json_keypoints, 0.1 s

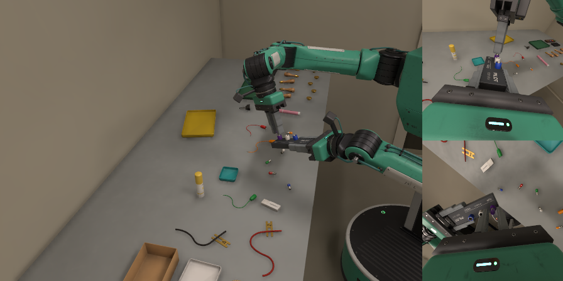R 630 -254 219, -6 39 -92, -13 -92 -38, 19. L 627 -165 211, 14 -92 -37, -99 -15 0, 43. Camera 1309 458 832, -43 -71 -55, -83 55 -7
{"right": {"points": [636.7, -300.9, 328.8, 632.3, -236.0, 226.1, 627.4, -271.9, 211.1]}, "left": {"points": [611.0, -54.5, 255.1, 595.9, -169.4, 210.7, 658.6, -160.2, 210.8]}}

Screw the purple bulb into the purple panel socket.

{"right": {"points": [636.8, -301.4, 328.7, 632.1, -242.4, 223.5, 627.7, -266.4, 213.6]}, "left": {"points": [611.2, -54.7, 255.3, 600.9, -168.9, 211.0, 653.8, -161.1, 210.9]}}
